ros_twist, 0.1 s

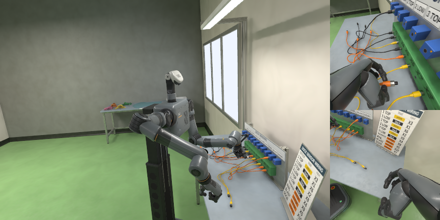R 424 -450 194, -38 17 -91, 89 34 -31, 12, tips 18 26 107, 26 66 109, 6 44 75, -13 40 67. L 523 208 104, 54 -6 -84, 54 -75 39, 0, tips 15 -34 108, 25 -56 109, 6 -45 64, -14 -43 56. Base. Camera 686 -1325 849, -46 86 -22, 89 45 -9

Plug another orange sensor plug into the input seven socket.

right_twist: {linear: {x: 0.000, y: 0.000, z: 0.000}, angular: {x: 0.00, y: 0.00, z: 0.00}}
right_gripper: {position: 0.013}
right_thumb: {thumb_x: 0.000, thumb_y: 0.000, thumb_z: 0.000}
right_index: {index_x: 0.000, index_y: 0.000, index_z: 0.000}
right_middle: {middle_x: 0.000, middle_y: 0.000, middle_z: 0.000}
right_ring: {ring_x: 0.000, ring_y: 0.000, ring_z: 0.000}
left_twist: {linear: {x: 0.103, y: 0.062, z: -0.080}, angular: {x: 0.14, y: 0.36, z: 0.24}}
left_gripper: {position: 0.000}
left_thumb: {thumb_x: 0.000, thumb_y: 0.000, thumb_z: 0.000}
left_index: {index_x: 0.000, index_y: 0.000, index_z: 0.000}
left_middle: {middle_x: 0.000, middle_y: 0.000, middle_z: 0.000}
left_ring: {ring_x: 0.000, ring_y: 0.000, ring_z: 0.000}
cmd_vel: {linear: {x: 0.000, y: 0.000}, angular: {z: 0.00}}
